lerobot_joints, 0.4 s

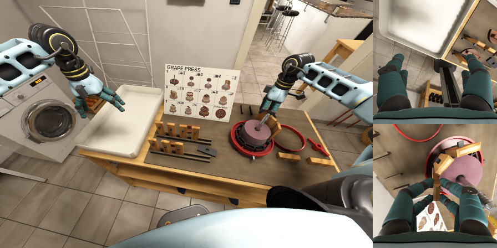R joints 91 81 -92 87 -88 91 47, 442 -493 1030, -4 3 -100, -75 66 5, 6, tips 19 -8 130, 19 15 130, -19 14 130, -19 -9 129. L joints 102 40 -91 84 -82 98 -46, 529 201 1129, 0 0 -100, 0 -100 0, 112, tips 19 66 131, 19 -66 131, -19 -66 131, -19 66 131. Torso joints 769. Base. Camera 127 -20 1462, 60 -15 -79, -25 -97 0
{"right_j1.pos": 91.2, "right_j2.pos": 81.0, "right_j3.pos": -92.3, "right_j4.pos": 86.7, "right_j5.pos": -87.6, "right_j6.pos": 90.6, "right_j7.pos": 47.0, "right_grip.pos": 6, "right_thumb_x.pos": 18.9, "right_thumb_y.pos": -7.8, "right_thumb_z.pos": 130.2, "right_index_x.pos": 18.6, "right_index_y.pos": 14.8, "right_index_z.pos": 130.3, "right_middle_x.pos": -18.6, "right_middle_y.pos": 14.0, "right_middle_z.pos": 130.1, "right_ring_x.pos": -18.6, "right_ring_y.pos": -9.0, "right_ring_z.pos": 128.7, "left_j1.pos": 102.0, "left_j2.pos": 40.4, "left_j3.pos": -90.6, "left_j4.pos": 84.3, "left_j5.pos": -81.6, "left_j6.pos": 98.1, "left_j7.pos": -45.6, "left_grip.pos": 100, "left_thumb_x.pos": 18.6, "left_thumb_y.pos": 66.1, "left_thumb_z.pos": 131.0, "left_index_x.pos": 18.6, "left_index_y.pos": -66.1, "left_index_z.pos": 131.0, "left_middle_x.pos": -18.6, "left_middle_y.pos": -66.1, "left_middle_z.pos": 131.0, "left_ring_x.pos": -18.6, "left_ring_y.pos": 66.1, "left_ring_z.pos": 131.0, "t1.pos": 769.2, "forward.pos": 0.0, "left.pos": 0.0, "turn_left.pos": 0.0}

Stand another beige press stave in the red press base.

{"right_j1.pos": 93.8, "right_j2.pos": 80.8, "right_j3.pos": -98.8, "right_j4.pos": 86.7, "right_j5.pos": -87.0, "right_j6.pos": 86.6, "right_j7.pos": 47.0, "right_grip.pos": 0, "right_thumb_x.pos": 18.7, "right_thumb_y.pos": 3.6, "right_thumb_z.pos": 124.4, "right_index_x.pos": 18.6, "right_index_y.pos": -3.3, "right_index_z.pos": 122.6, "right_middle_x.pos": -18.6, "right_middle_y.pos": 0.2, "right_middle_z.pos": 124.3, "right_ring_x.pos": -18.6, "right_ring_y.pos": 3.8, "right_ring_z.pos": 122.8, "left_j1.pos": 101.9, "left_j2.pos": 40.5, "left_j3.pos": -90.3, "left_j4.pos": 84.3, "left_j5.pos": -81.7, "left_j6.pos": 98.2, "left_j7.pos": -45.6, "left_grip.pos": 100, "left_thumb_x.pos": 18.6, "left_thumb_y.pos": 66.1, "left_thumb_z.pos": 131.0, "left_index_x.pos": 18.6, "left_index_y.pos": -66.1, "left_index_z.pos": 131.0, "left_middle_x.pos": -18.6, "left_middle_y.pos": -66.1, "left_middle_z.pos": 131.0, "left_ring_x.pos": -18.6, "left_ring_y.pos": 66.1, "left_ring_z.pos": 131.0, "t1.pos": 769.0, "forward.pos": 0.1, "left.pos": 0.1, "turn_left.pos": 0.0}
